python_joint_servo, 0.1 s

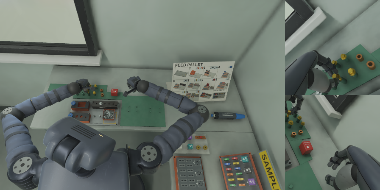R joints 83 60 -87 116 55 -55 42, 561 -199 146, 15 -1 -99, 91 40 14, 19, tips 15 30 124, 23 64 125, 6 64 126, -10 40 66, -22 39 60. L joints 76 35 -88 95 41 -63 65, 630 109 69, 8 -1 -100, -99 12 -8, 8, tips 15 -35 125, 24 -57 125, 6 -59 126, -10 -40 60, -21 -40 54. Torso joints 679. Camera -82 -153 1062, 54 -10 -84, -11 -99 5
right.servo_j([1.453, 1.042, -1.516, 2.023, 0.952, -0.955, 0.726])
right.gripper.move(0.019)
right.move_thumb(0.015, 0.030, 0.124)
right.move_index(0.023, 0.064, 0.125)
right.move_middle(0.006, 0.064, 0.126)
right.move_ring(-0.010, 0.040, 0.066)
right.move_little(-0.022, 0.039, 0.060)
left.servo_j([1.331, 0.607, -1.542, 1.661, 0.716, -1.100, 1.132])
left.gripper.move(0.008)
left.move_thumb(0.015, -0.035, 0.125)
left.move_index(0.024, -0.057, 0.125)
left.move_middle(0.006, -0.059, 0.126)
left.move_ring(-0.010, -0.040, 0.060)
left.move_little(-0.021, -0.040, 0.054)
torso.move(0.679)

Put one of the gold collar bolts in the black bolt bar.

right.servo_j([1.454, 1.043, -1.516, 2.024, 0.954, -0.956, 0.725])
right.move_index(0.023, 0.063, 0.125)
right.move_middle(0.006, 0.065, 0.126)
right.move_little(-0.021, 0.039, 0.060)
left.servo_j([1.371, 0.614, -1.512, 1.735, 0.752, -1.182, 1.141])
left.gripper.move(0.000)
left.move_thumb(0.015, -0.044, 0.123)
left.move_index(0.023, -0.054, 0.124)
left.move_middle(0.006, -0.050, 0.123)
left.move_ring(-0.010, -0.040, 0.059)
left.move_little(-0.021, -0.040, 0.053)
